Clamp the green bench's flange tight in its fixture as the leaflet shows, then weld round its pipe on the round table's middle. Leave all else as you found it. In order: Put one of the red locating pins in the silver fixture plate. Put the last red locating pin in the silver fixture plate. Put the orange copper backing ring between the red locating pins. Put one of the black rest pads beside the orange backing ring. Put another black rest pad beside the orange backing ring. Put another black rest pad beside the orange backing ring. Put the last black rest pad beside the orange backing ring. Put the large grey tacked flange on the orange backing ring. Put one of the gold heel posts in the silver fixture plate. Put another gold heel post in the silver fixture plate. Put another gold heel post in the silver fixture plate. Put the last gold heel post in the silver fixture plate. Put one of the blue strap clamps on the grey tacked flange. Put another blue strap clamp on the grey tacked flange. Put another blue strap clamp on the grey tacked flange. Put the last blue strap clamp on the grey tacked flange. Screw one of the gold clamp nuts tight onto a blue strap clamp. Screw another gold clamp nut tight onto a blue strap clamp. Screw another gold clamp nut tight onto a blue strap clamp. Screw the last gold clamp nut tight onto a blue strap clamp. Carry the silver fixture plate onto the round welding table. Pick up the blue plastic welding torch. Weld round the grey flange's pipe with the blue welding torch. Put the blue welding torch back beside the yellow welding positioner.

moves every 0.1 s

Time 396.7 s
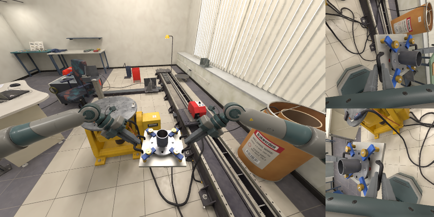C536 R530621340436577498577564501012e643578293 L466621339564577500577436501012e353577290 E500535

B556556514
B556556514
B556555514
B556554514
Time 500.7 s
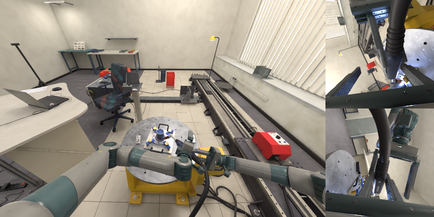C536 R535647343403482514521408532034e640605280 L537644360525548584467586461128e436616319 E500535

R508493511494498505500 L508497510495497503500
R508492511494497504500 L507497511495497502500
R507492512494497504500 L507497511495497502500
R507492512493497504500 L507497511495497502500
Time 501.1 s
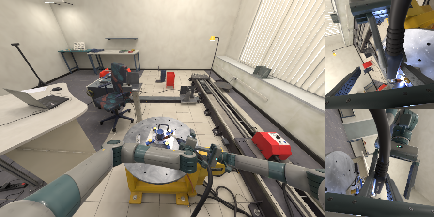C536 R538645347403480512523410538034e639604283 L539644364521553582466582455128e441614321 E500535

R507493511493498504500 L507497511495497502500
R507492511493498504500 L507496511495497502500
R507492512493498504500 L506496511495497502500
R506492512493497504500 L505496512494497502500
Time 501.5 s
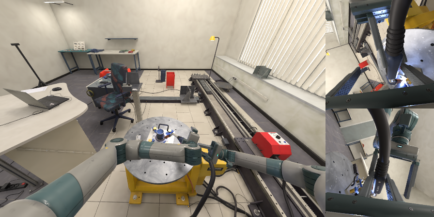C536 R541644351403478510525414544034e637604285 L541643368517558579465579449128e446612322 E500535

R505492513493497503500 L505497512494497502500
R505492513493497503500 L505497512494497502500
R506491513493498503500 L505496512495497501500
R505491513493498503500 L504496512495497501500
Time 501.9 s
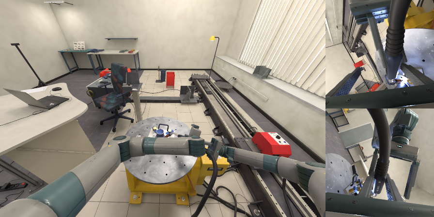C536 R543642355403476508525417550034e635604289 L543643372513564576465575443128e450609323 E500535

R505491513493498503500 L504496512494497501500
R504492513493497502500 L503496512494497501500
R504491514493497502500 L503496513494497501500
R504491514493497502500 L503496513495497500500
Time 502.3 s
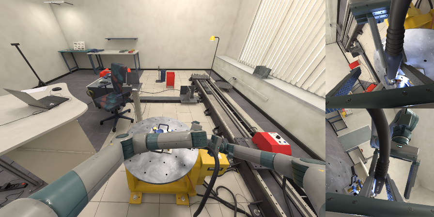C536 R545641359403475506524421556034e633603292 L545642376509569572466570437128e454607324 E500535

R503491514493497502500 L502496513495497500500
R503491514492497502500 L502496513494497500500
R502491514492498502500 L502495513494497500500
R502491514492498501500e489495516 L502495514494497500500
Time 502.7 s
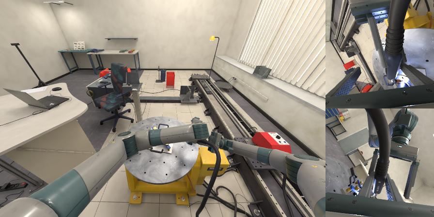C536 R547639364403475505523425562034e630603295 L545641381506573568468566432128e457604324 E500535

R501491514493498501500e488495516 L501495513495497500500
R501490515493497501500e486495518 L500495514495497500500
R500490515493497501500e486498515 L500495514494497499500
R500490515492497501500e486499514 L499496514494497499500
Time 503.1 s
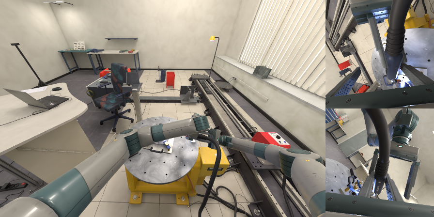C536 R547637369403475503520428567034e627601300 L546640386504578563470561427128e460601325 E500535

R500491515492497500500e486500513 L499496513494497499500
R500490515492497500500e485500514 L499495513495497499500e509487503
R499490515492497500500e484499514 L498495514495497499500
R499490514493498500500e484499514 L498495513495497499500
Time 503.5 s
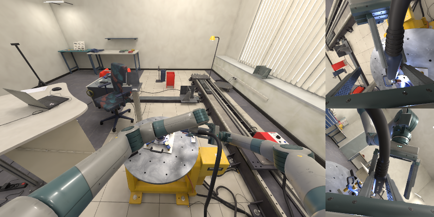C536 R548635374403476501517433572034e623600304 L546639391503581558473557422128e463597326 E500535

R498493510494499500500e488500510 L497500505
R498494505e492502506 L497504496
Re495503503
L498502494
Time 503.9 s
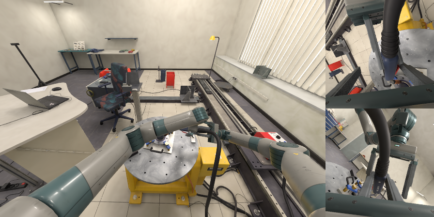C536 R548634376403477501516435574034e621599306 L545640391503583556475555420128e463597326 E500535

hold
L498500498
hold
R499496499
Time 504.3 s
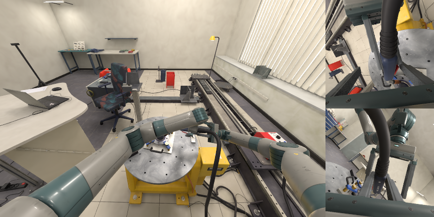C536 R548634376403477501516435574034e621599306 L545641390502583556475555420128e463597326 E500535

hold
hold
L499498498
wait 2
R501494499 L498492492
R503491500 L496485485
R505487500 L488476475
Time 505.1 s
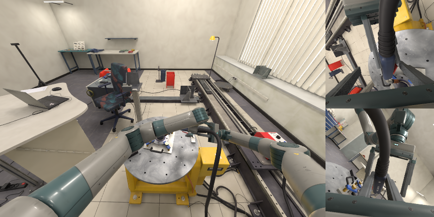C536 R548634376403477501516435574034e621599306 L545639389502583556475555420128e462597326 E500535

R507485499 L478471468
R508484497 L462474466499499499500
R508483496 L447480468498497499500
R508481494 L436488472496495499500
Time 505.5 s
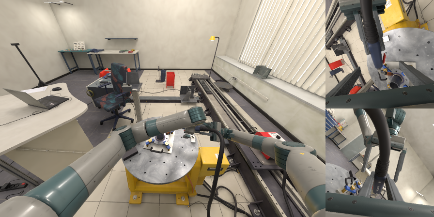C536 R551630376403477501516435574034e624597305 L536632379503583556476555420128e453598328 E500535

R509479492 L431494475495494499500e442504503
R510477485498500501500 L428498478494493499500e435490506
R509476477500499500500 L428500480494493499500e429473509
R505478466505497499500 L427501482493492499500e425462508
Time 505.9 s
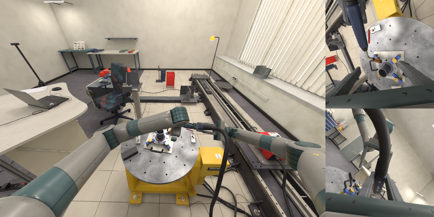C536 R554624373403478500515434574034e631592301 L514630372501585552482551416128e433597329 E500535

R501481457512495498500 L426503483493492498500e426465502
R497487453517493497500 L425504484492492498500e429478493
R494493453520492496500 L425505486493492498500e432491485
R492499455521492495500 L426505487493493498500
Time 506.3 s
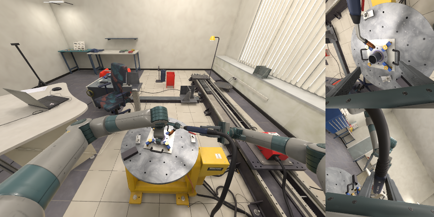C536 R555620359402482491508422562034e639587295 L492632367499589546490546412128e410589328 E500535

R491503457521491495500 L427505488494493498500
R490506460521491495500 L427506490494493499500
R490507462522491496500 L427506491494493499500
R490509465522492496500 L427507492494494499500
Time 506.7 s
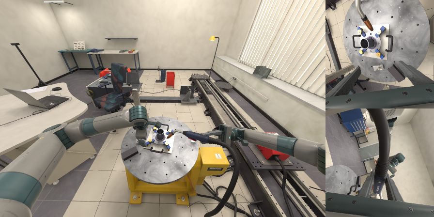C536 R552623347403493478497409541034e642584292 L469634364497592540498540408128e389589320 E500535

R491511466522492496500 L427507494495494499500
R491513468522492495500 L427507496496494499500
R491514470522491495500 L427508497496495499500
R491515473522491495500 L427508500496495499500
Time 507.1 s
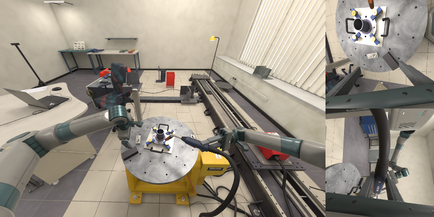C536 R550627337405506469489402515034e645582289 L446636363496594535504535406128e371587307 E500535

R491516475522491496500e502492500 L427509503496495499500
R491517478522492496500e502493500 L429510507497496499500
R492518479522492495500e502494500 L430511510497496499500
R492518481522492495500 L436510513
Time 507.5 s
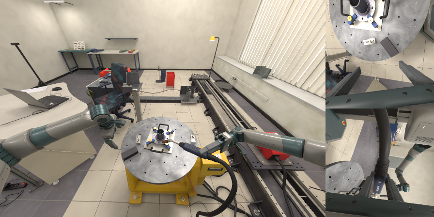C536 R547633330409520464483402488034e646580289 L424640365496595531509531405128e358584295 E500535

R492519483522491495500 L444510515499498499500
R491519485522491496500 L458508514
R491519487522491495500 L471506511500499500500
R491519489522492495500 L484503507
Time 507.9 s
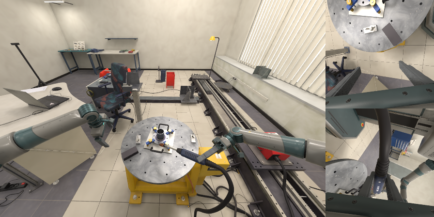C536 R544640325415536462480410462034e647579288 L409643370497596529511529405128e352582288 E500535

R492520491522492495500
R492520493522492496500
R492520495523492496500
R491520497523492496500 L499499499
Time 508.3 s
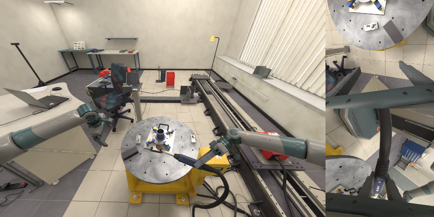C536 R542648323421550466479424438034e647579288 L407643371496596529511530405128e352582288 E500535

R490519499523492495500
R489519501523491495500
R489519502522491495500
R488519504522491495500e493498511
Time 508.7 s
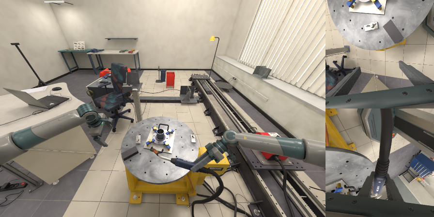C536 R538655323427563473482444419034e646578289 L407643371496595529511530405128e352582288 E500535

R488519505523492496500e492497512
R487519507523492496500e491498513
R485520508523492495500e489502514
R483522509523491495500e486504517
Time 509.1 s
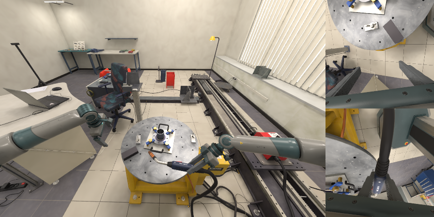C536 R534663325433573484487468406034e644578293 L407643371496595529511530405128e352582288 E500535

R482525510523492495500e483508518
R479530510522492496500
R477536509519493497500
R479537504513495498500
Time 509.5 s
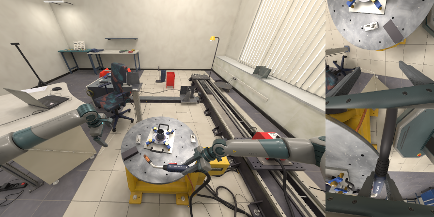C536 R528673329439579497494492400034e638581299 L407643371496595529511530405128e352582288 E500535

R484535501
R492526499
R497518498
R499509498
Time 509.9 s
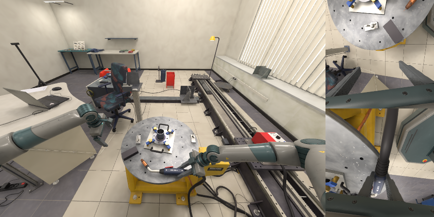C536 R524683329440580500497498400034e634588301 L407643371496595529511530405128e352582287 E500535

hold
hold
hold
R500497498501500501500
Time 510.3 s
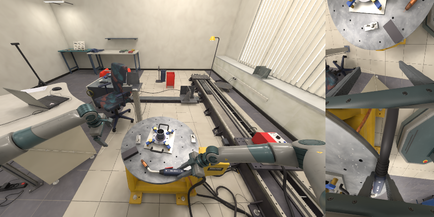C536 R524685329440580500497498400034e633589302 L407643371496595529511530405128e352582288 E500535

Re498498502
R500497498
hold
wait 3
L502499499
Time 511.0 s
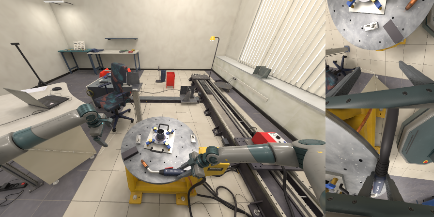C536 R524685329440580501497499400034e633588302 L407643371496595529511530405128e352582288 E500535

R501498498
hold
hold
L501498499
hold
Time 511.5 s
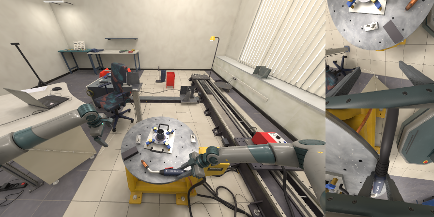C536 R524685329440580501497499400034e633589302 L407644371496595529511530405128e353583288 E500535

hold
R499499499501500500516
hold
hold
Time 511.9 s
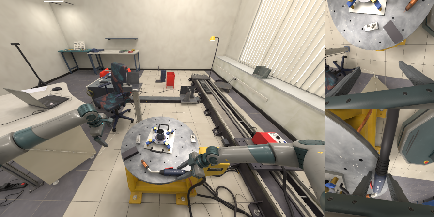C536 R524685329440580502497500400050e633589302 L407643371496595529511530405128e353583288 E500535

hold
R501499499
R506492498
R512483498
R520467498
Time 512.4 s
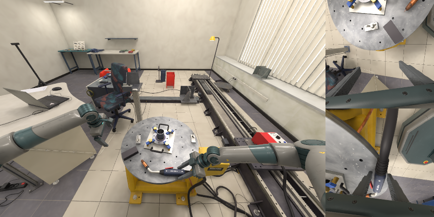C536 R525683329440580502497500400050e635587301 L407643371496595529511530405128e353583288 E500535

R526452499e525465485
R525439499e526460483
R520431499e524457484
R512429498e519461486
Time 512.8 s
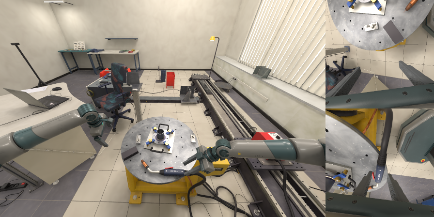C536 R533666329440580502496500400050e643576295 L407643371496595529511530405128e352583288 E500535

R506430498e514463490
R502441498499499500500
R500455498
R500472498
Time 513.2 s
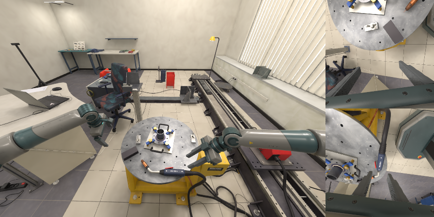C536 R534647329440580502497500400050e647566292 L407643371496595529511530405128e353583288 E500535

hold
hold
hold
hold
hold
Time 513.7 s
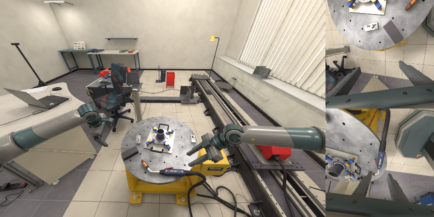C536 R534643329440580501497499400050e647564292 L407643371496595529511530405128e353583288 E500535

hold
hold
R500500500
hold
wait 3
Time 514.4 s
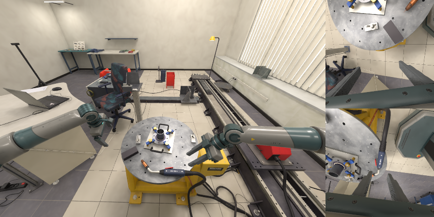C536 R534643329440580501497499400050e647564292 L407643371496595529511530405128e353583288 E500535

hold
hold
hold
hold
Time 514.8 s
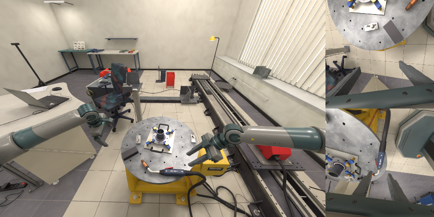C536 R534643329440580501497499400050e647564292 L407643371496595529511530405128e353583288 E500535

hold
hold
hold
hold
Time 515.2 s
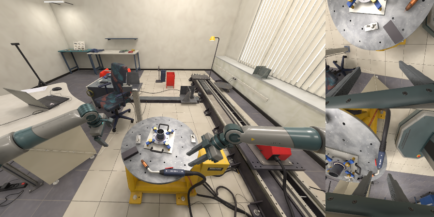C536 R534643329440580501497499400050e647564292 L407643371496595529511530405128e353583288 E500535

done
